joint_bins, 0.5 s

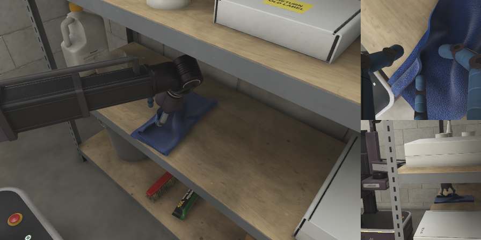R joints 26 136 136 29 -100 55, 705 -184 573, 5 51 -86, 23 -84 -49, 56, tips 0 -36 147, 32 18 147, -31 18 146. Torso joints 305. Camera 223 -709 1176, 55 50 -67, 67 -74 1

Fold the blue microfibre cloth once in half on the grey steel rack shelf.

127 86 86 138 223 99 101 128 128 128 128 128 128 128 128 128 129
